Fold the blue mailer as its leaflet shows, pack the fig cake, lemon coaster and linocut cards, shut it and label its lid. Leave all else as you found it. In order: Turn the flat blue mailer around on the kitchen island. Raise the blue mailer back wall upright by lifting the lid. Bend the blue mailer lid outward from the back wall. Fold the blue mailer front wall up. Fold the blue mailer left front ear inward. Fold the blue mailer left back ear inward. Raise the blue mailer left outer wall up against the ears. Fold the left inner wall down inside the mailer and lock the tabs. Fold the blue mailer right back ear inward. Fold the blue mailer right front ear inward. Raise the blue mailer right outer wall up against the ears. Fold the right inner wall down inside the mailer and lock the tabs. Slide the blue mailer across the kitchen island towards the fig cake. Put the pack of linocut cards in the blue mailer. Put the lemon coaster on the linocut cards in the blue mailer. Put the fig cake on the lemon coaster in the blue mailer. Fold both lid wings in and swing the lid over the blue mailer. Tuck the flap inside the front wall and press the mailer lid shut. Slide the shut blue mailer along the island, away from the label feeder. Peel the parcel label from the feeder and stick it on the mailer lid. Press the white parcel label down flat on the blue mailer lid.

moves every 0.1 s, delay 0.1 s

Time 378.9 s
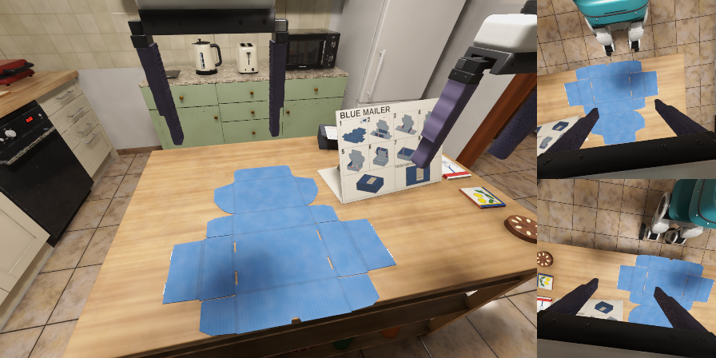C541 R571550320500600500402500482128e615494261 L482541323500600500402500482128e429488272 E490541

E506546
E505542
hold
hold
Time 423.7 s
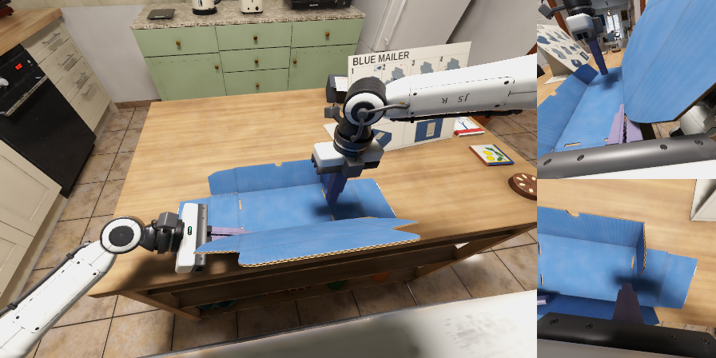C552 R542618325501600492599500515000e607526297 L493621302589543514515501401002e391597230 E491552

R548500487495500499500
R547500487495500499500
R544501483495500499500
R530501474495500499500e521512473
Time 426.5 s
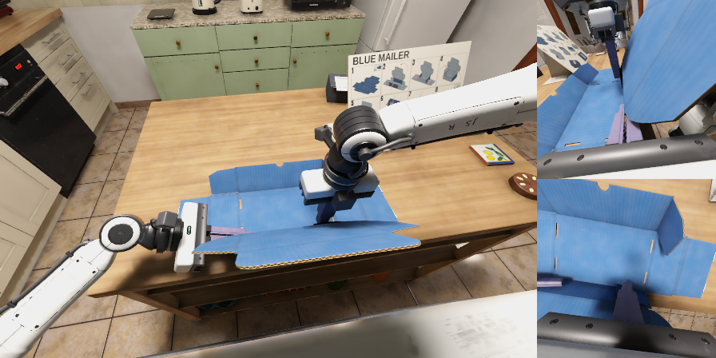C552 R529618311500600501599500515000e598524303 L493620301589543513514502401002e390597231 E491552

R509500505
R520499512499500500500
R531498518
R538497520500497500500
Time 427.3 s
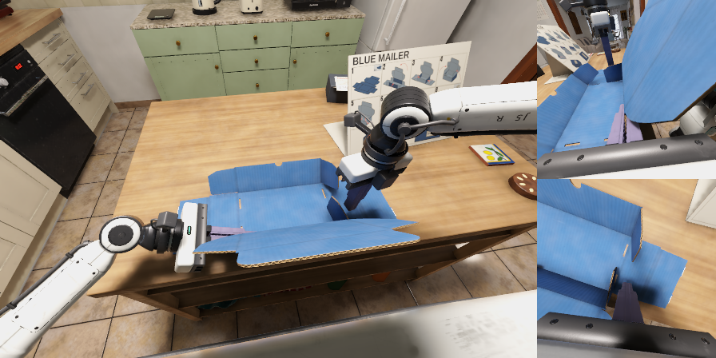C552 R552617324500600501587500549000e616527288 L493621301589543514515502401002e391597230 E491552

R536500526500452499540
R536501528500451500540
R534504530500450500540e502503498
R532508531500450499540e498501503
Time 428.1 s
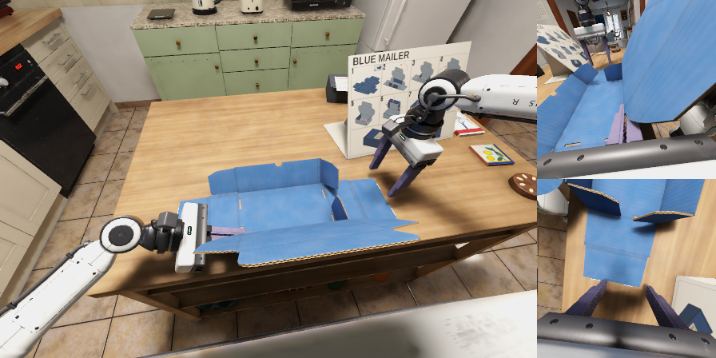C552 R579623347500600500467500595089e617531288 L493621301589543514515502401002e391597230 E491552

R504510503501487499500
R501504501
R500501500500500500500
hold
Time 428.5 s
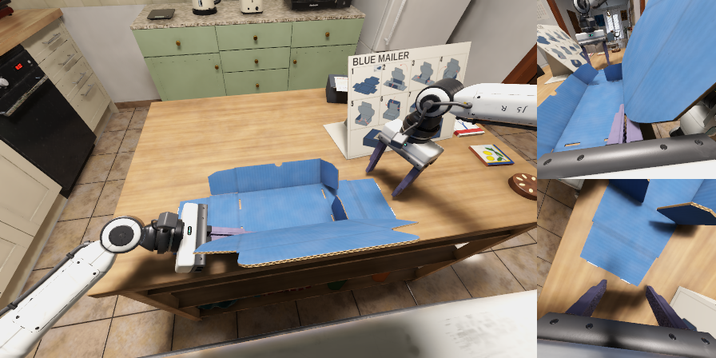C552 R581627348500600500452500588089e617532288 L493621302589543514515502401002e391597230 E491552

hold
R496506501500500500500
R493512502
R490509501
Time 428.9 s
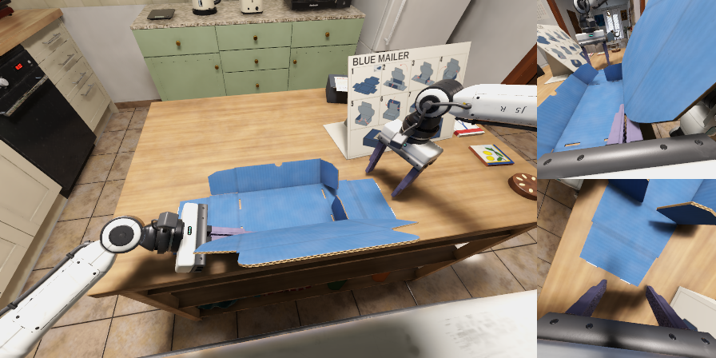C552 R580628349500600500452500588089e616533290 L493621302589543514515502401002e391597230 E491552

R489504499
R489501498
R490500499
R490500499
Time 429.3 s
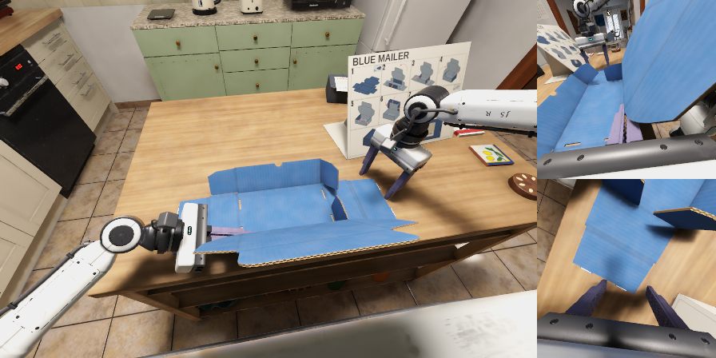C552 R577630349501600501452500588090e614533291 L493621302589543514515501401002e390597230 E491552

R491500498
R493498498
R493495498
R492492498
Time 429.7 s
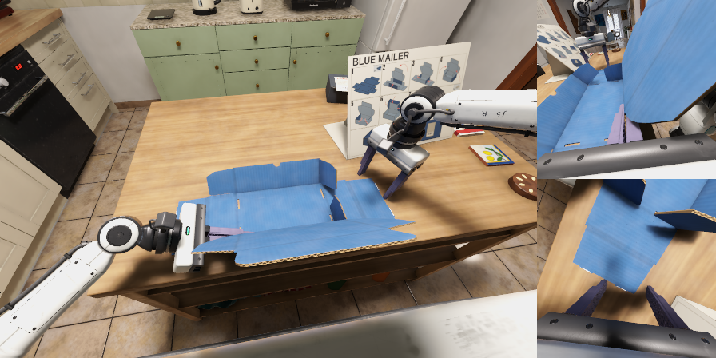C552 R576630349502600501451500587090e614533291 L492621301589543514515501401003e390597230 E491552

R492490498
R490487497
R488485497
R485484497
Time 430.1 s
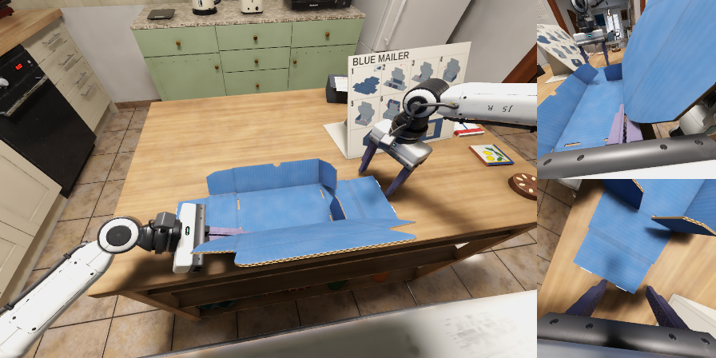C552 R575625348503600501451500587090e615531291 L492621301589543514515501401003e390597230 E491552

R482484496
R479484495
R477486495e495492504
R475489495e494493505
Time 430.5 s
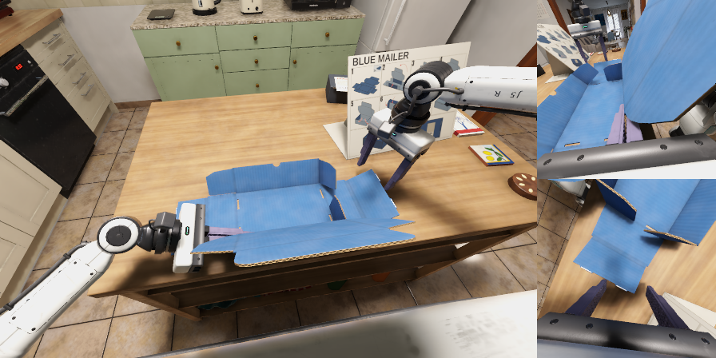C552 R570617348502600500451501587090e613528292 L492621302589543514515501401003e390597230 E491552

R479489498e494494505
R480494502e491496508
R481504506e487499512
R488520509
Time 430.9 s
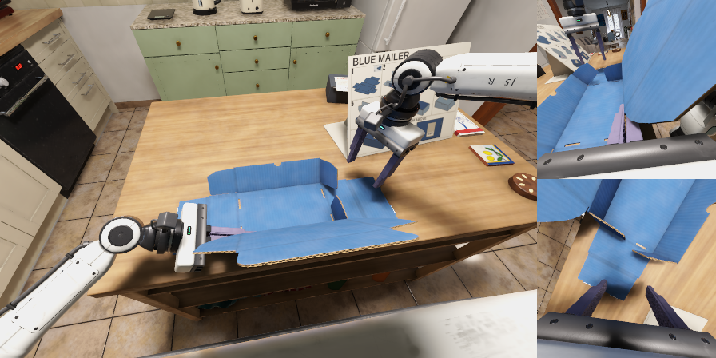C552 R560614347501600500452500588089e609526296 L493621302589543515515502401002e390597230 E491552

R497532509
R501534509
R501529509
R500517506
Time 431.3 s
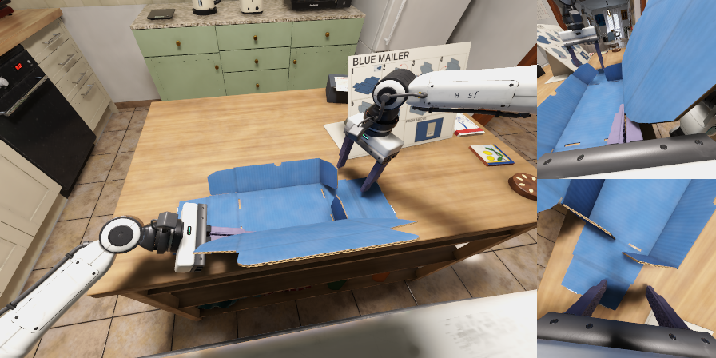C552 R558626351500600500452500588089e605532300 L493621302589543515515502401002e390597230 E491552

hold
hold
hold
R511492497
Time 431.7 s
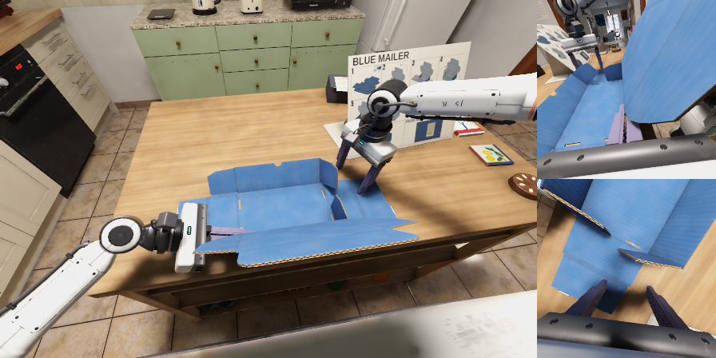C552 R558629352500600500452500588089e604533300 L493621302589543515515502401002e391597230 E491552

R524484494500499500500
R537487494
R543496496
R538505498
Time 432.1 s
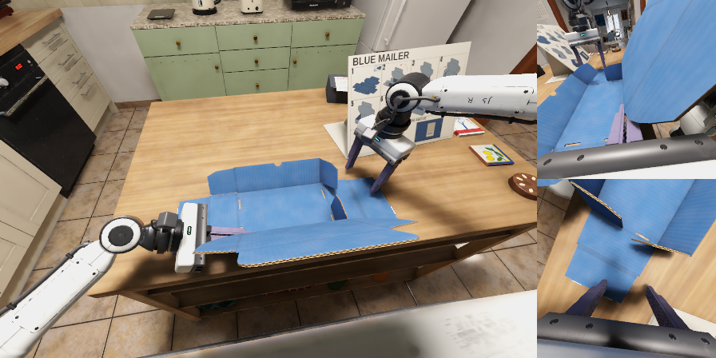C552 R570624350500600501452500587089e614532292 L493621302589543515515502401002e391597230 E491552

R527510499
R512513500e501502499
R499513500e496502505
R491508500e495502506
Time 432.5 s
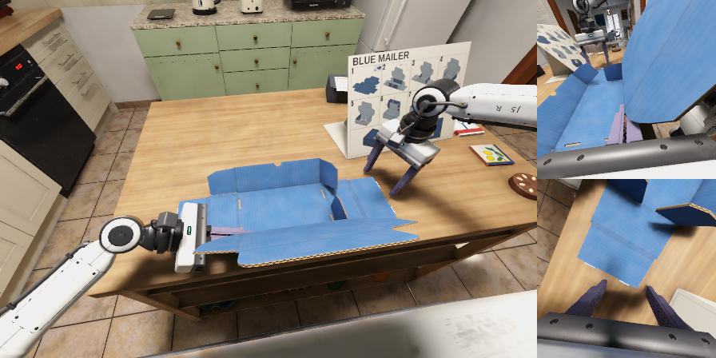C552 R579629349500600500451500587089e615533290 L493621302589543515515502401002e390597230 E491552

R489504498e496499504
R489501499
R490501499
R489500498
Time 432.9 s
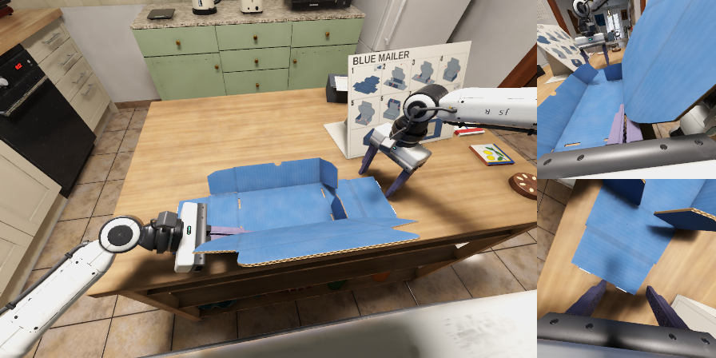C552 R576630349501600501451500587090e614532292 L493620302589543515516502401002e390597230 E491552

hold
R491498498
R491495498
R491492498 L504502501499500499500
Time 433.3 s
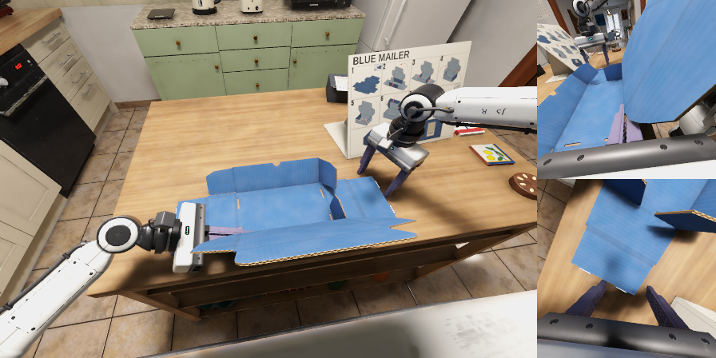C552 R575629349502600501450500587090e614532292 L492620302589543515516501401002e390597230 E491552

R491491498
R492494498
hold
L504502500
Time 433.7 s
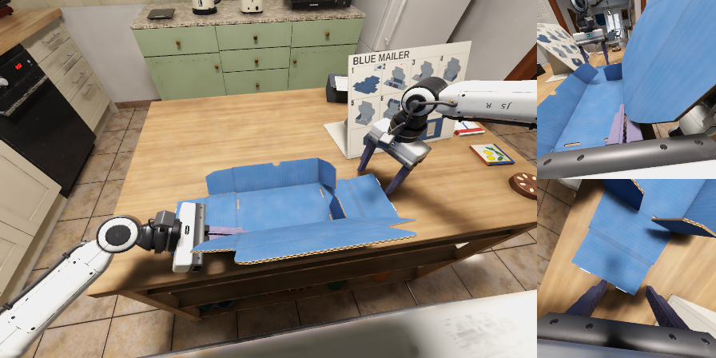C552 R575626349502600501450500587090e614531292 L492620302589543514516501401002e390597230 E491552

hold
R493500498
R492495498
R490489497
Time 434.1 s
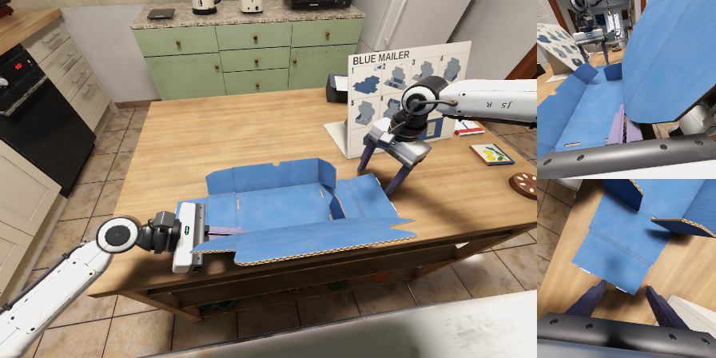C552 R574625349502600501450501587090e614531291 L492620302589544515516501401002e390597230 E491552

R487486497
R485485497
R482485496
R479485496
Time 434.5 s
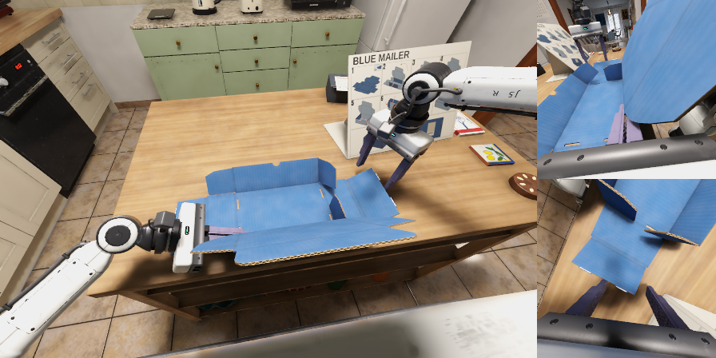C552 R570617348502600501450500587090e614528292 L492620302589543515516501401003e390597230 E491552

R477487495
R478490497
R478496501
R479504506
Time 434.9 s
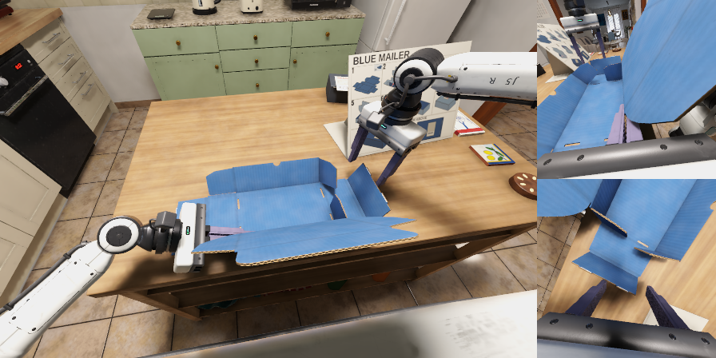C552 R561613347501600500451500587090e610526295 L492620302589544515516501401002e390597230 E491552

R487520508
R496532509e490509510
R501535510
R500529510
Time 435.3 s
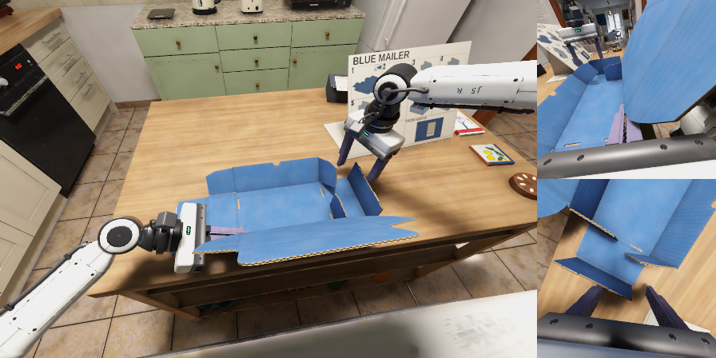C552 R558624351501600500451500587090e605530300 L492620302589544515516501401002e390597230 E491552

R500517505
R500506502
hold
hold
